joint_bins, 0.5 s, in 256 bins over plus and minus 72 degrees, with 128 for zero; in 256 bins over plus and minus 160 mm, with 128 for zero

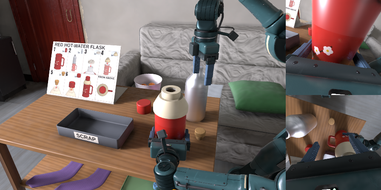R joints 135 23 -121 102 -51 75 54, 414 -86 280, 0 0 -100, -14 99 0, 88. L joints 51 14 -55 47 137 -75 79, 525 -31 90, -18 -98 -6, -98 18 -1, 105. Torso joints 342. Base. Camera 620 603 596, -1 -88 -48, -100 3 -4

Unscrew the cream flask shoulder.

130 110 118 99 145 131 207 205 128 128 128 128 128 128 128 221 127 128 128 128
